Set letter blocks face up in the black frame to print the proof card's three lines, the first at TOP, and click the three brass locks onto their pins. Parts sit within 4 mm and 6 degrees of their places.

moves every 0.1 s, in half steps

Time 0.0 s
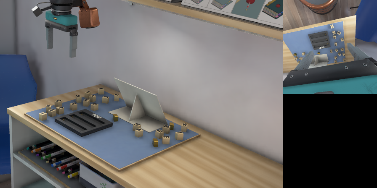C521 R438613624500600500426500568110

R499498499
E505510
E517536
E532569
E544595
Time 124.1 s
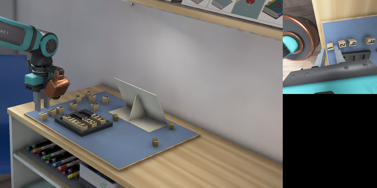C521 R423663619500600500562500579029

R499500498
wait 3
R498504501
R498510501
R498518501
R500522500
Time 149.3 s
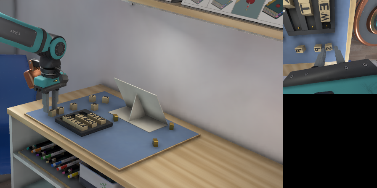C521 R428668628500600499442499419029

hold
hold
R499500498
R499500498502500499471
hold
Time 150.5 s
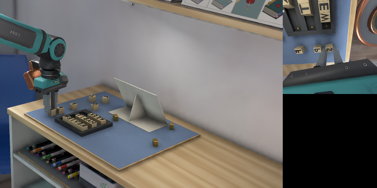C521 R428669628500600500442500419021

R500452497
R510454497500504500500
R526460491498506501500
R553472484498512501500
R577480476500514500500
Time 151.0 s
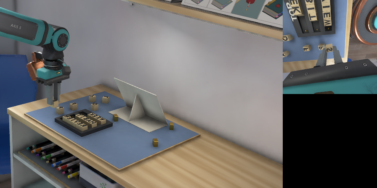C521 R432659627500600500439500421021

R589488472499518498500
R587492471499518498500
R570500477499514498500
R549508483499510499500
R526510489
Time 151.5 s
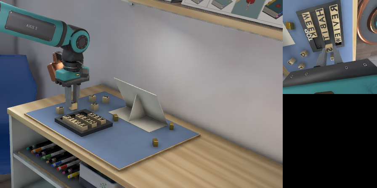C521 R449659622500600499431499428021

R511508495
R501504499
hold
hold
hold
R500504500
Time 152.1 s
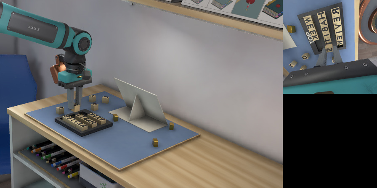C521 R450660622500600499430499429021

R499512501
R499520501
R497526500
R499526499
R500524497
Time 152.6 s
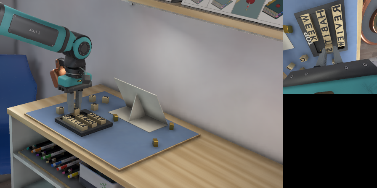C521 R450664622500600499430499429021

R500520497
R500516497
R500510497
hold
R500500497
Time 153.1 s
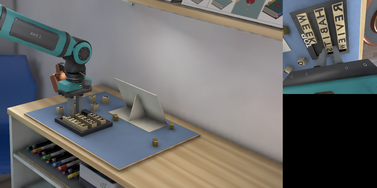C521 R451668622500600499430499429021

hold
hold
R499498499500500500510
R499498499500500500508
hold
hold
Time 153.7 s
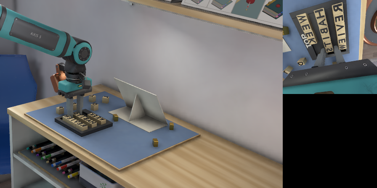C521 R451668622500600499430499429029

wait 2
R500492500
R500484500
R499474499
R499466501501502499500
R505464517501512499500
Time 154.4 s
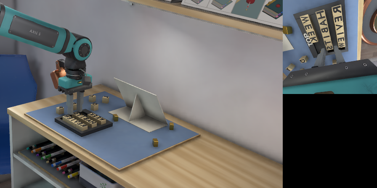C521 R451664622501600499429500429029

R517468540500526500500
R536478577500552500500
R551486611500574497500
R562494636500592497500
R567498645501600498500
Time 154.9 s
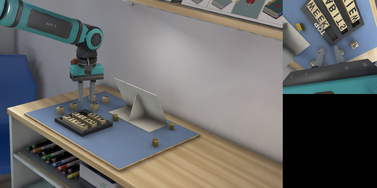C521 R460661642501600498405500468029

R573498637503598499500
R573500621504590499500
R559502592504572500500
R544508564504552500500
R526510537502530500500
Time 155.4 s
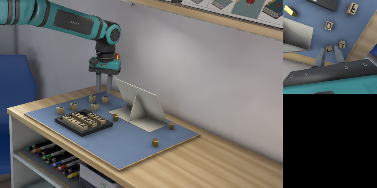C521 R473662664500600499403500524029

R512510518502516500500
R503506505
hold
hold
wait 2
R499504498500498500500
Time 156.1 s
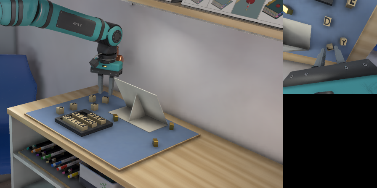C521 R474663666500600500404500528029

R502510499
R502518499
R500522500
R499522498
R498520499
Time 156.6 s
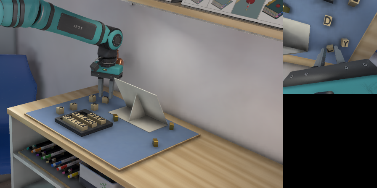C521 R474667666500600500404500528029

R499514498
R498508499
hold
hold
R499498498500500500471
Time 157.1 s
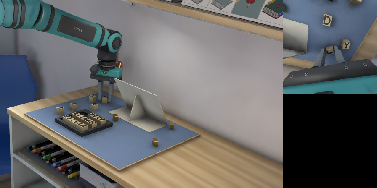C521 R474670666500600500404500528029

hold
hold
hold
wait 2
R499486498
R499474498
